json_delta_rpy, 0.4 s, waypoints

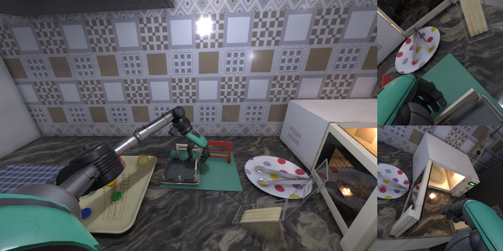R 428 -204 396, 0 0 -100, 100 0 0, 96, tips 15 -12 123, 21 106 124, 4 106 125, -13 107 122, -28 104 102. L 574 345 85, -5 6 -100, -40 91 8, 24, tips 15 -27 125, 22 -66 126, 4 -66 125, -13 -66 121, -28 -68 109. Base. Head 34 23. Camera 102 52 516, 74 52 -43, 56 -83 -3

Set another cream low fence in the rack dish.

{"right": {"position": {"x": 0.0, "y": 0.0, "z": -0.1}}, "left": {"position": {"x": 0.3, "y": 0.0, "z": 16.2}, "rotation": {"roll": 0.0, "pitch": 0.0, "yaw": 0.2}, "thumb": {"thumb_x": 0.0, "thumb_y": -1.0, "thumb_z": 0.0}, "index": {"index_x": -0.3, "index_y": 0.1, "index_z": 0.0}, "middle": {"middle_x": 0.0, "middle_y": -1.0, "middle_z": 0.0}, "ring": {"ring_x": -0.2, "ring_y": -1.0, "ring_z": 0.0}, "little": {"little_x": 0.1, "little_y": -0.2, "little_z": 0.0}}}
